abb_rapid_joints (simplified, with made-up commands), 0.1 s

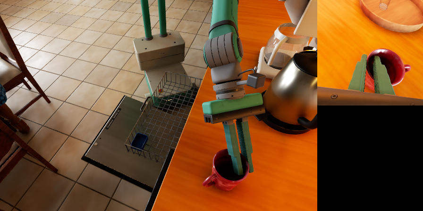R joints -9 85 94 36 117 39 138, 1062 -125 411, 76 -6 -64, -2 -100 8, 15. Camera 1195 -330 878, -62 11 -78, 25 96 -7
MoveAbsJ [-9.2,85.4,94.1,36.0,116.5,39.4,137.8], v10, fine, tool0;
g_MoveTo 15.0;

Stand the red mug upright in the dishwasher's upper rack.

MoveAbsJ [-9.3,85.5,94.2,36.2,116.7,39.5,137.5], v10, fine, tool0;
g_MoveTo 0.0;
